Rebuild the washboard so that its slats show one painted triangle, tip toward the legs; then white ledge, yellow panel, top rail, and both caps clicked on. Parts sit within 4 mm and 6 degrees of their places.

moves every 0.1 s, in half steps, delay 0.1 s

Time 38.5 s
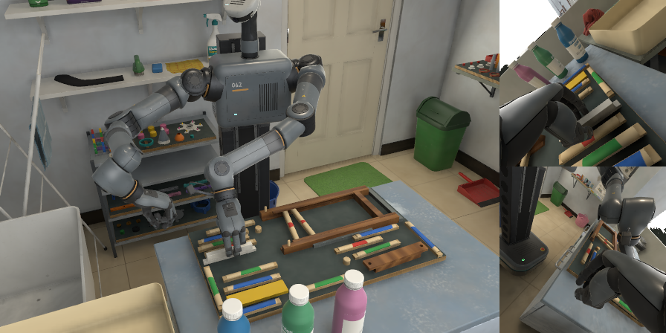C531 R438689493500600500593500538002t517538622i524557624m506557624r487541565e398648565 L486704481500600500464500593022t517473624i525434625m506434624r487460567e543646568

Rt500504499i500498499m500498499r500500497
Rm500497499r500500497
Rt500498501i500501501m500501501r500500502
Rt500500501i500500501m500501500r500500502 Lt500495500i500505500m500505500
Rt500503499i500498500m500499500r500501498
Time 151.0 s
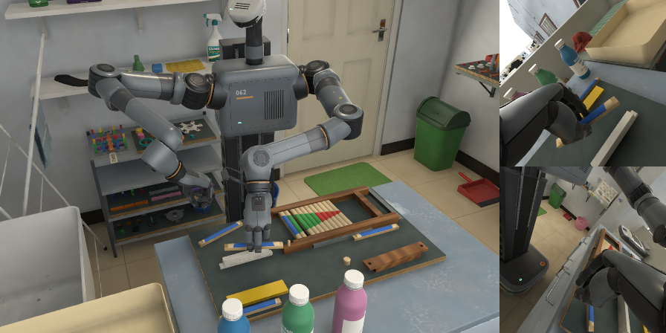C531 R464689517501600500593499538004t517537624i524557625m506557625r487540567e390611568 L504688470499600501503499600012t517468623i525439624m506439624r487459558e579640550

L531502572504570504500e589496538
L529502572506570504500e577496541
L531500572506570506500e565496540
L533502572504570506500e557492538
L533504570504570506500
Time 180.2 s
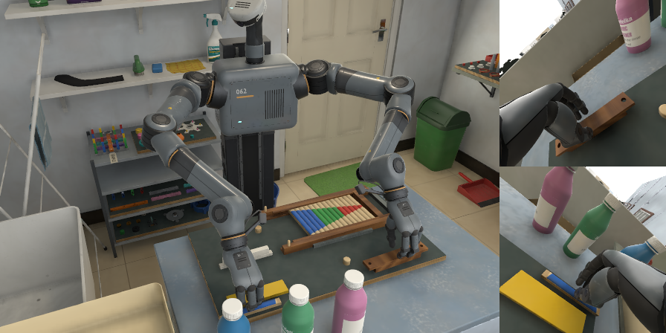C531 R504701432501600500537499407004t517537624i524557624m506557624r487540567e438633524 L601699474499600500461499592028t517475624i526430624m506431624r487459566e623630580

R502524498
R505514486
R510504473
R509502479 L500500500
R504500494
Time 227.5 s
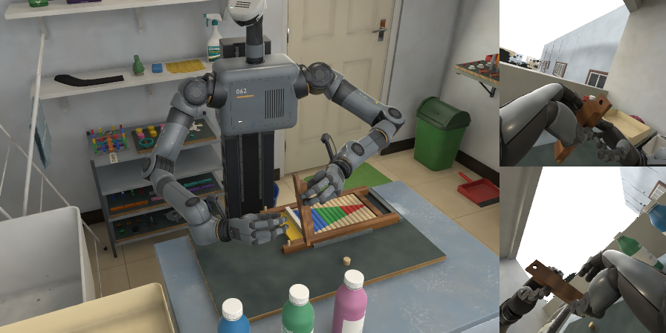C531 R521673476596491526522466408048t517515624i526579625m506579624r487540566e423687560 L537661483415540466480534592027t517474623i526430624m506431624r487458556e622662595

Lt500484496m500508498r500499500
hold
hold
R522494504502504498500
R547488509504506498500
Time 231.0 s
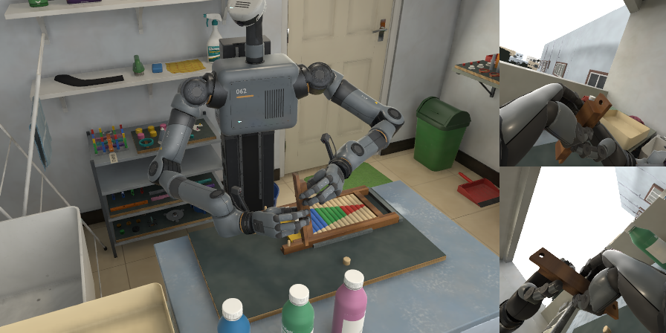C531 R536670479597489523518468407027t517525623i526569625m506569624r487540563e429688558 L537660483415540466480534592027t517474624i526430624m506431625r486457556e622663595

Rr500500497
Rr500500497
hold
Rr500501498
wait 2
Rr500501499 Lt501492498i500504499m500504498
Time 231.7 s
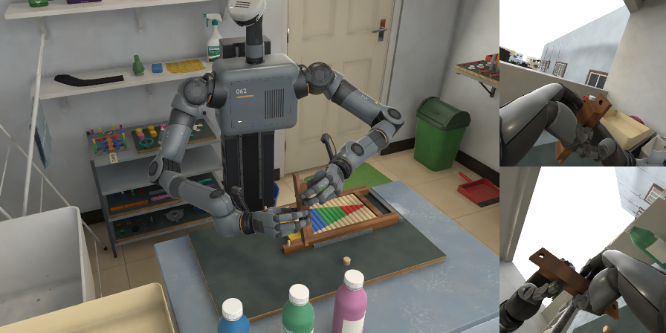C531 R536670479597489522518468407027t517525623i526569624m506569624r487541558e429688558 L537661483415540466480534592027t517474624i526431624m506431625r486457556e622663595

Lt499500500i500501500m500501500
Lt500501500i500499500m500499500
Rt502513497r500501499 Lt500501500i500498500m500498500
Lt501501500i500497500m500497500
Lt500502500i500497500m500497500
Lt500505500i500496500m500496500r500501504
Li500498500r500503506
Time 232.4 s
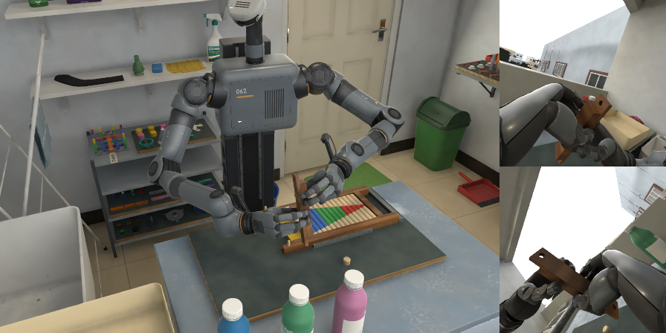C531 R536670479597489523518468407027t516525623i525569624m506569624r486543557e429688558 L537660483415540466480534592034t517477624i526427624m506428625r486457556e622663595

Lr500503507
Lr500501505
Lr500500504
hold
Lr500500502
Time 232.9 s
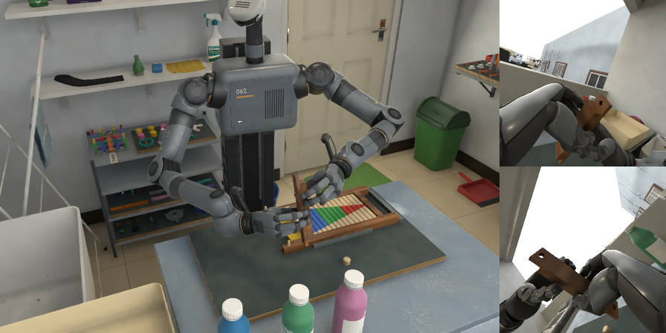C531 R536670479597489523518468407027t516525623i525569624m506569624r486543557e429688558 L537660483415540466480534592040t517482624i526425624m506425625r487460564e622663595

hold
L512494505
L533484514
L554478522502500496500
L566478525505500490500
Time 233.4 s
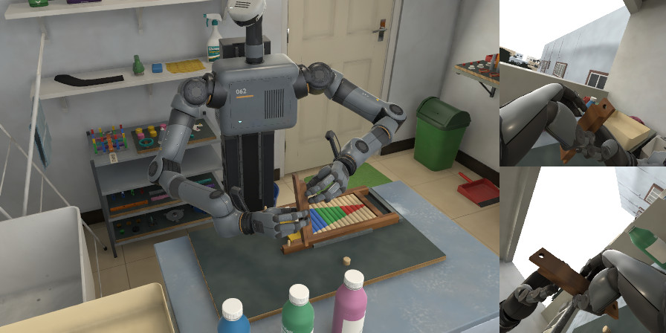C531 R536670479597489523518468407027t516525623i525569624m506569624r486543557e429688558 L542658484415540466480534592040t517482624i526425624m506425625r487460567e624660597

R500500504496500502500 L558488520509500481500
R496502504490500507500 L537506511514498473500
R492506507483500513500 L522518504516498469500
R491508511477500518500e475486494 L520522501518498467500
R491508515473498520500 L520520501518496467500
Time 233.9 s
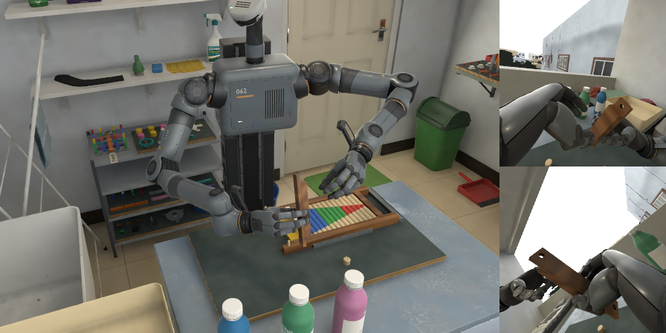C531 R536672480597498523521461410027t516525623i525569624m506569624r486543557e427687558 L553660488426561471485527595040t517482624i526425624m506425625r487460567e632635602

R489508517469496522500 L522520502516496465500e489408487
R491508517470496524500 L520522503516496465500e483418481
R491510515470494524500 L520522501516496465500e483438481
R491508515471492522500 L516524501516500465500
R491508515471492522500 L516526499512504465500
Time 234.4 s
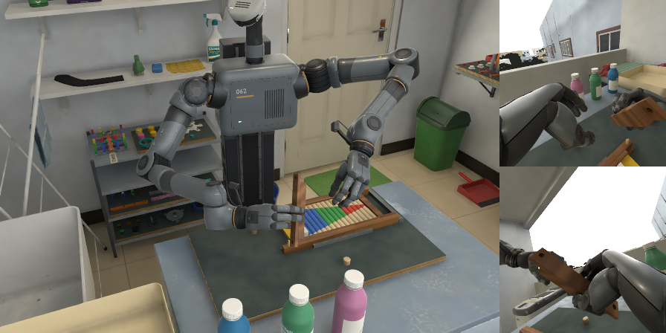C531 R533675484594526523534443426027t516525623i525569624m506569624r486543557e421682556 L560667489451585480489517598040t517482624i526425624m506425625r487460567e629612598

R491510515472490524500 L514526495506512468500
R493508515472488524500 L511526491502520472500
R493508515472488524500 L509524487498528476500
R491510515474486524500e483470485 L505522486495532482500
R491508515476484524500e485468483 L503520486493534486500
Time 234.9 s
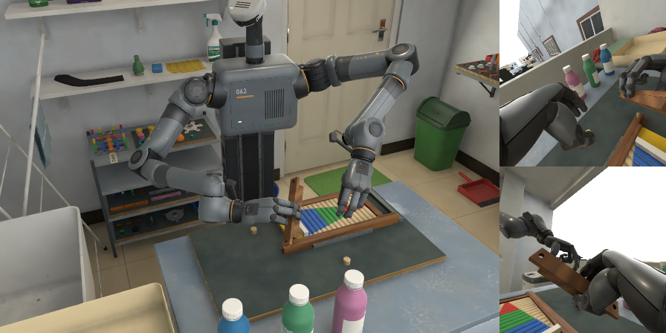C531 R531679488584549521552435445027t516525623i525569624m506569624r486543557e416676553 L564674488471595489508514599040t517482624i526425624m506425625r487460567e625606592

R491508515476484524500e489470483 L505518486495534488500
R493508517476484524500e491472483 L505518486495534488500
R493508517476482524500e493472482 L505518486495536488500
R493508515478480524500e497472480 L505520486495536488500
R495510514480480523500 L503520486497536488500
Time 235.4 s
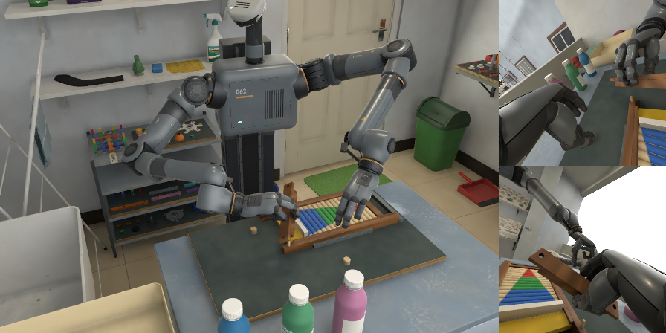C531 R528683493566573518575440473027t517525623i525569624m506569624r486543557e413668549 L565680483480598492544517588040t517482624i526425624m506425625r487460567e619602584

R495510516480480525500 L505522486497536488500
R495508514480478525500 L505520486497536490500
R493508517482478525500 L503520486497534490500
R493510517484478525500 L503520486497536490500
R493510515486476525500 L503520486499536490500
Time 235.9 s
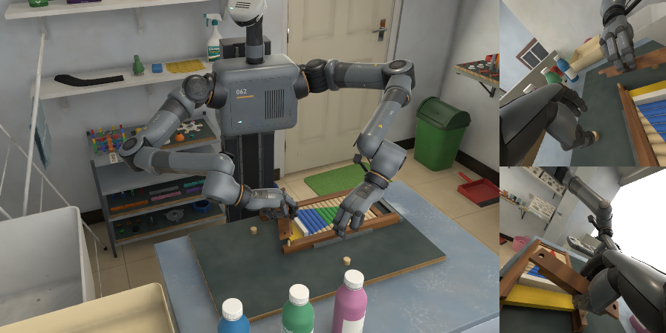C531 R526686497543589513590457500027t517525623i525569624m506569624r486543557e414661543 L566686479487599495572513568040t517482624i526425624m506425625r487460567e619615578

R495510514486476525500 L503520486501536490500
R497510516488476527500 L503520486501536490500
R495512516488476527500 L503520486499534490500
R495512516490476527500 L505524484501534490500
R495510516492476527500 L505530486501536490500e451522455
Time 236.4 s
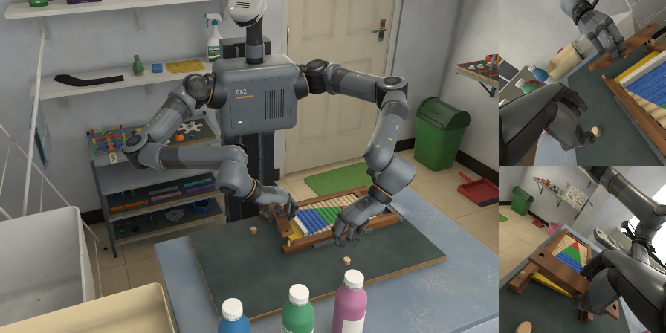C531 R524690501520598509595479523027t517525623i525569624m506569624r486543557e418656537 L567691476494600498590507542040t517482624i526425624m506425625r487460567e613625568

R497516512493480521500 L501538490502528494500
R499528508497488512500 L500546494502514496500
R498526506498494506500 L500542498
R500512502 L500518500
hold
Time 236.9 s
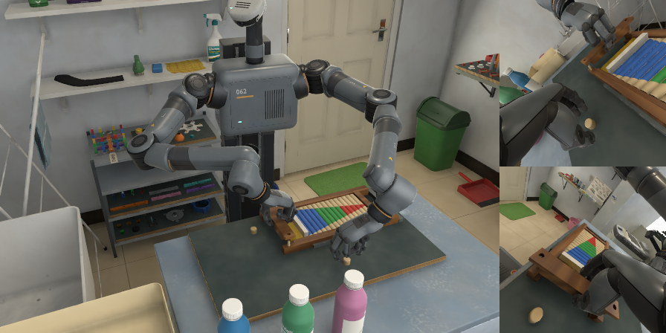C531 R522696503503600505592495538027t517525623i525569624m506569624r486543557e423654534 L568702473498600500597502523040t517482624i526425624m506425625r487460567e603632560

R500498502
hold
L500500500500502500500
hold
hold
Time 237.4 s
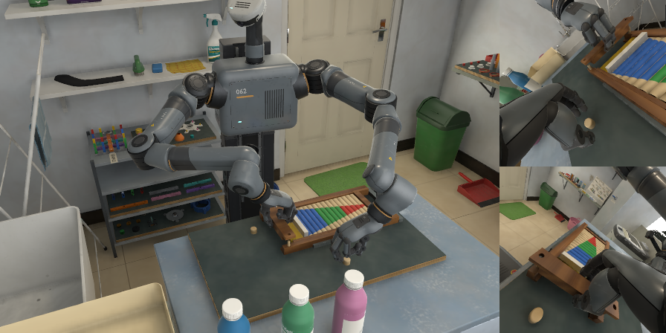C531 R522696503503600505592496538027t517525623i525569624m506569624r486543557e423654534 L568702473499600500597501523040t517482624i526425624m506425625r487460567e603633560

hold
R500512502500502500500 L500500500t500494500i500504500m500505500
R502526502500504500500 L500504500
R502530502 L500514500i500504500m500505500
R500526502 L498522500t500496499m500502499
R500516502 L498524502t500499500m500501500
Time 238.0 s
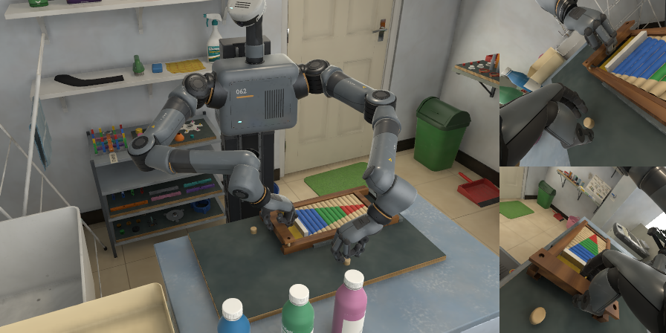C531 R522700504503600505593496537027t517525623i525569624m506569624r486543557e423656534 L568703473499600500597501523031t517477624i526429624m506429625r487460567e602634560

L498522502t500501500
R498500502 L498514502
Lt500501500
hold
hold
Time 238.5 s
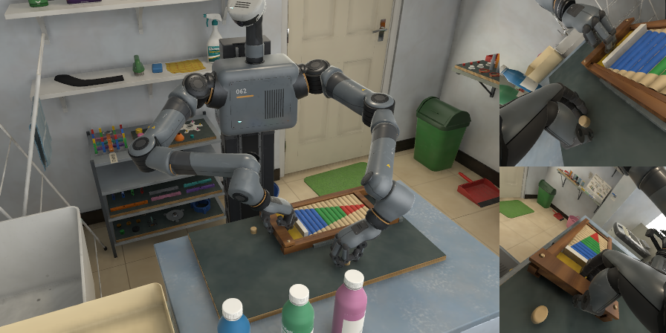C531 R522702504503600505593495537027t516525623i525569624m506569624r486543557e423657535 L568707473499600500597501523029t516476623i526430624m506430625r487460567e601636560

Rt502507499i500496499m500497499 L500500500t500495500i500505500m500506500
Rt500501500i500499500m500499500 L500496500t500489500i499510500m500511500
Rt500499500i500501500m500501500 L500496500t500491500m500505500
R498496502t500499500i500502500m500502500e496490498 Lt501496499i500501500m500502499r500500499
R494474502498506500500t500498500i500502500m500503500 Lt501493498i500502499m500503498r500500497
R486454503498514500500t500498500i500503500m500503500
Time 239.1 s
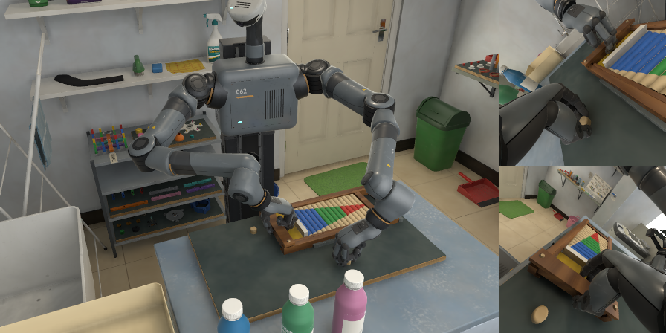C531 R522702504503600505593496537030t516523623i526570624m506570624r486543557e423656535 L568707473499600500597501523015t516469624i525438625m506438625r487460567e602636560

R462466507498538502500t500497500i500503500m500503500 Li500504499r500500497
R441488514498560504500t500497500r500499504 L500494500m500503499r500500497
R429498519496568502500i500502500r500499505 L498474502i500504499r500500497
R433502521496566502500r500499505 L494450502r500500497e513470507
R455520517498548502500r500499505 L484434505e517458509
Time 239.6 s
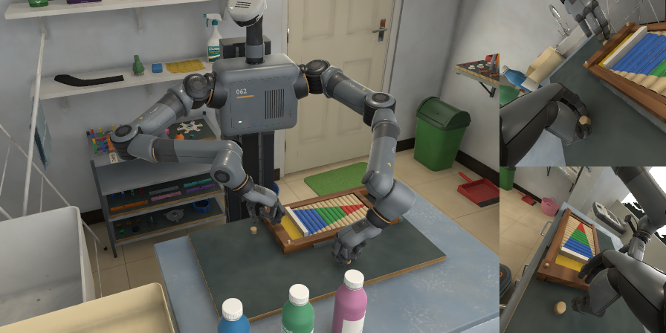C531 R511696506501600502600499497038t516520623i526574624m506574624r487542560e406649544 L568704473498600500597501523013t517467623i525437624m506439624r487460562e602635560

R479534510498526500500m500501500r500499505 L467434510m500503499r500499497e513458509
R492526503 L439458518e511468509
R496510500500502500500 L417484524e504478504
L406498529r500499499e498486500
L404498529e492484497
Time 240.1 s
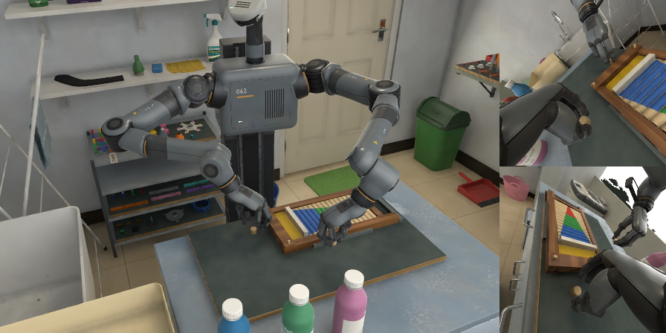C531 R504701508501600500596499473039t516519623i526575624m506575624r487541566e399648552 L555692477499600500597501523013t517467623i525437624m506439624r487459558e605625562

L406500531e487486493
L412502528e483488489
L431512521e483496489
L459520513e487504491
L480514507e496502498
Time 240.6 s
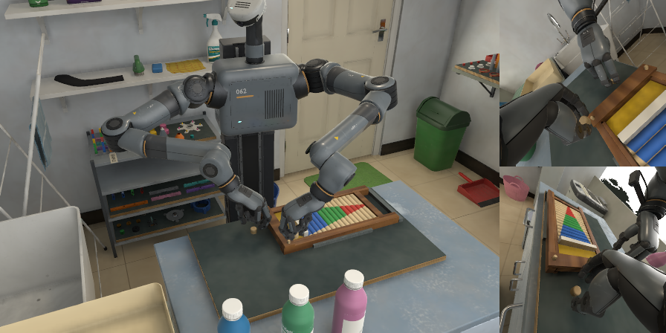C531 R504701508501600500596499473039t516519623i526575624m506575624r487541566e399648552 L531693484499600501597501523013t517467623i525437624m506439624r487458557e601622559

R502500500
L500500500
hold
hold
hold
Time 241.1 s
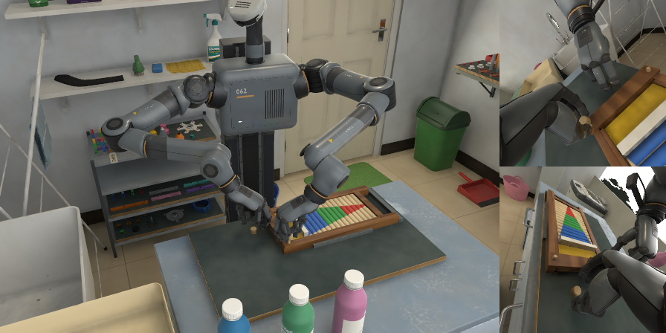C531 R504701508501600500596499473039t516519623i526575624m506575624r487541566e399648552 L529695485499600500597501523013t517467623i525437624m506439624r487458557e600622559

R500502500t501505500i500496500m500496500 L500500502t500492498i500505499m500504499r500499499
R500504500 L500504502
R500514500i500496500m500496500 L500510502t500491498
R500524500i500499500m500500501 L500516500
R500528500t500505499i500498500m500498500r500500499 L500512500i500505498
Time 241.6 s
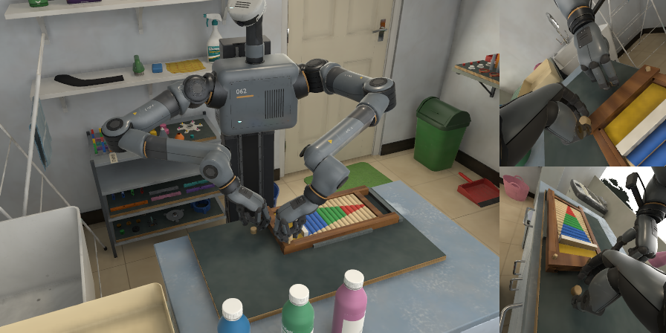C531 R504702508501600500596499473032t517523623i526571624m506572624r487541566e399649552 L529695485499600500597501523012t516467623i525438625m506439624r486457556e601623559

R502524502500500502500t500499500i500500501m500500501r500500501
R500514502t500503500i500498500m500498500r500500499
Rt500498501i500501500m500499500r500500501
hold
hold
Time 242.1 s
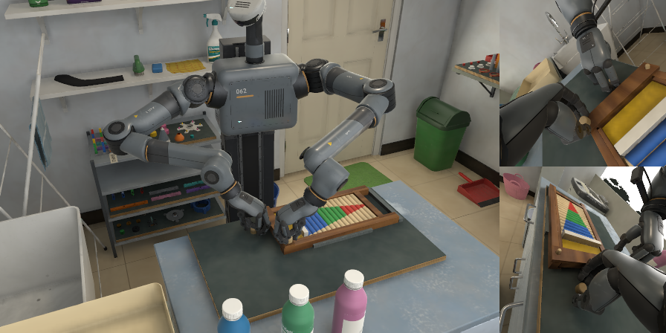C531 R504707508501600500596499473027t517526623i526569625m506570625r487541566e400651552 L529697486499600500597501523012t516467623i525438624m506439624r486457556e600624558

Rt500497500 L500504500t502486495i499507498m500507497
L500506500t503483494i499508498m500508497
L500508500i499509497m500509496
Rt499497501
Rt499496501
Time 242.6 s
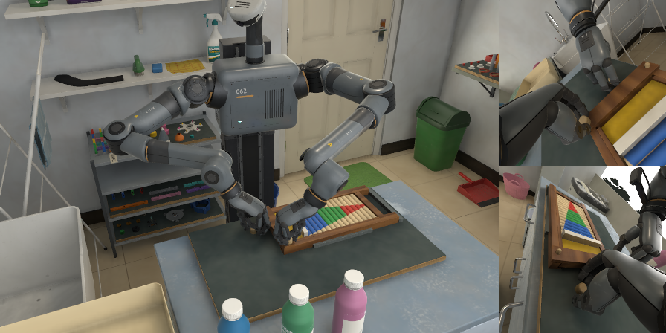C531 R504707508501600500596499473027t517525623i526569624m506569625r487541567e400651552 L529698486499600500597501523011t516466623i525438624m506439624r486457556e600624558

Ri500501501
hold
hold
R498508500
Rt500496500i500502500
hold
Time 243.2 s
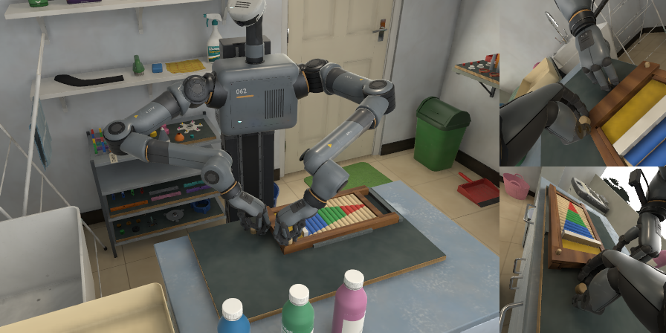C531 R504707508501600500596499473028t517524624i525568625m506569625r487541567e400652552 L529698486499600500597501523011t516466623i525438624m506439624r486457556e600624558

Ri500503500 L500502500
Rt500496501
L500504500
Ri500503501
L500504500
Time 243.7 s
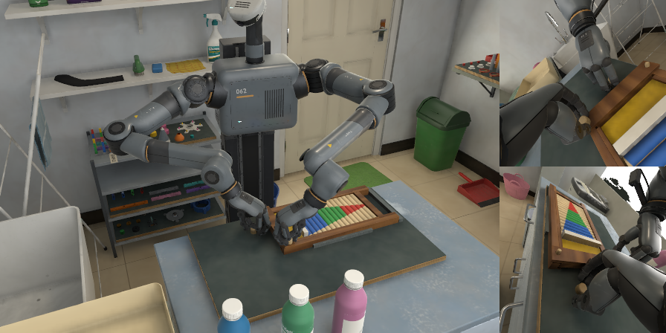C531 R504707508501600500596499473029t517524623i526569624m506569625r487541567e400652552 L529699486499600500597501523011t516466623i525438624m506439624r486457556e600625558

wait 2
Lt504476491i499513496m500512495
Lt504475490m500513495
L500508500t504474489i499514495m500513494
L500512500
L500516500t504475490i499513495
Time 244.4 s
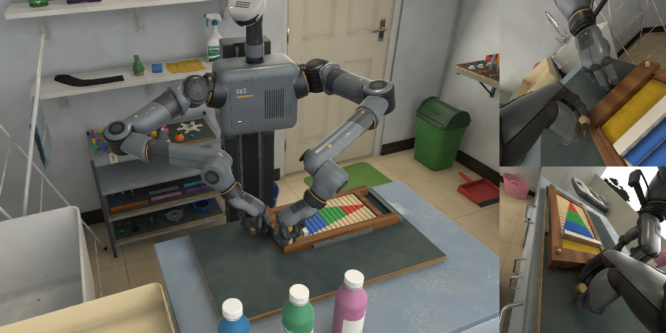C531 R504707508501600500596499473029t517524624i526569625m506569625r487541567e400652552 L528699485499600500597501523010t516466623i525439624m506440624r486457556e600625558

L502518500
L502518500
hold
L502510500t504476490i499512496m500511495
L502504500
L502498500
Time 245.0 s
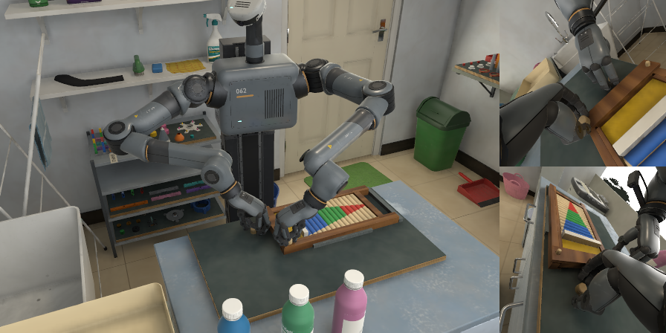C531 R504707508501600500596499473029t517524624i526570625m506569625r487541567e400652552 L528699485498600500597502523010t516466623i525439624m506440624r486457556e600625558

L502494500500500500500
hold
L500496500t503479492i499512496m500511496
L500498500t503480493i499511496m500510496
Lt503481493
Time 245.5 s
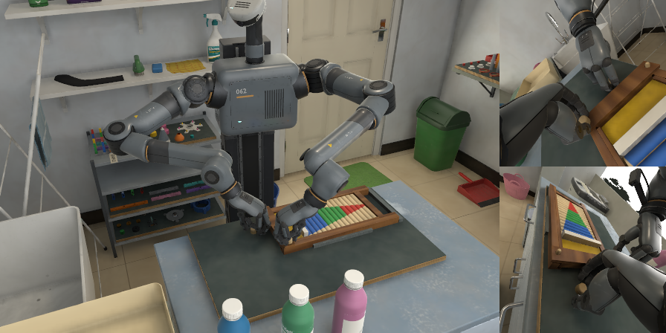C531 R504707508501600500596499473030t517523624i526570625m506569625r487541567e400652552 L528698486498600500597502523010t516466623i525438624m506440624r486457556e601625559

Rt499498500
hold
Lt502486496i499508498m500508497
L500504500t501495499i500503499m500503499
L500506500t500501500i500499500m500499500
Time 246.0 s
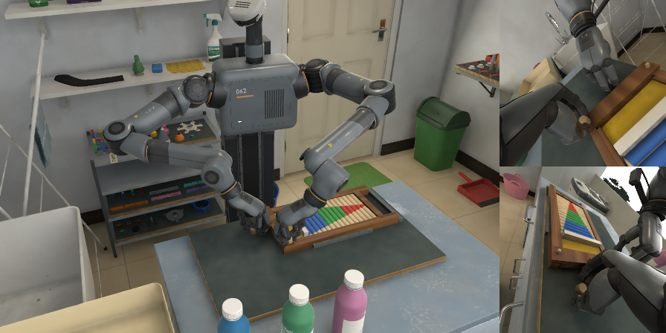C531 R504707508501600500596499473030t517523624i526570625m506569625r487541567e400652552 L528698486498600500597502523011t516466623i525438624m506439624r486457556e601625559

Li500499500
L500500500t500501500i500498500m500498500
Rt499499501 L500488500t500502500i500498500m500498500
Ri500503500 L500476498t500504500i500496500m500496500e500480502
L500472498
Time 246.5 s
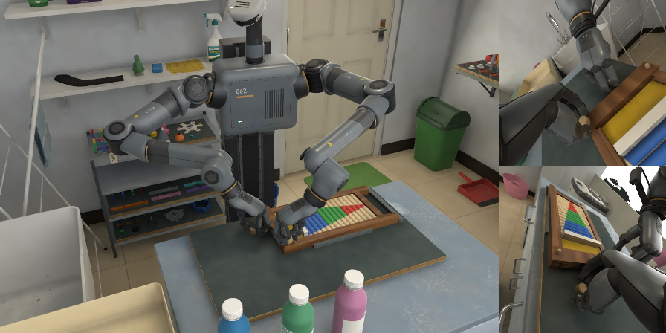C531 R504707508501600500596499473030t517523624i526570625m506569625r487541567e400652552 L528697486498600500597502523017t516469623i525435624m506436625r486457556e601625559

R498508500 L500474498t500503500i500499500r500501504
Ri500499500 Lr500503506
Rt500499500i500498500 L500496498r500503507
Lr500501505
Ri500498500 Lt501501500r500500504
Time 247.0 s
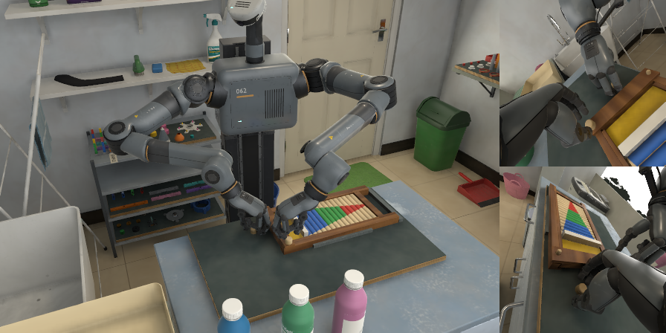C531 R504706508500600500596500473030t516524624i526571625m506569625r487541567e400651552 L529692486498600500597501523023t516473623i525433624m506433625r487460563e601621559

Ri500498500
Ri500497500 Li500499500r500500502
Rt500500499 L498502498
Ri500497499
L500502498
hold
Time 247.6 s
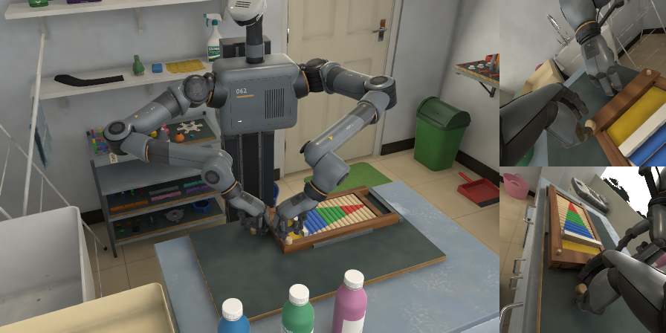C531 R505707508501600500596499473030t516523623i526570625m506569625r487541567e400652552 L528693485498600500597501523024t517473623i525433624m506433625r487460567e601621559

Ri500498500
Rt501504500i500497500m500498500r500500499
Rt501508499i500495499m500496499r500500497 Lt500496500i500504500m500506500
Rt501510498i500494499m500495498
Rt500506499m500498499r500500497 Lt500496500i500505500m500506500
Rt499494501i500499500m500504501r500500502 Lt500497500i500505500m500506499
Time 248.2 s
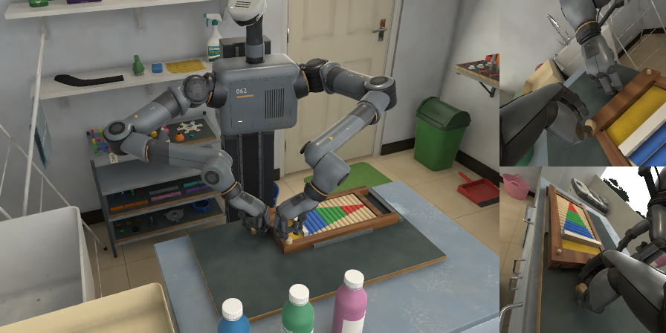C531 R505707508501600500596499473021t517530622i526570624m506566624r487541564e400652552 L528693485498600500597502523018t517471623i525435625m506438625r487460567e601622559

Lt500497500i500505500m500506500
Lt500497500i500505500m500505500
Lt500496500i500505500m500505500
Rt500497501i500499500 Lt500496500i500505500m500504500
Lt500496500i500505500
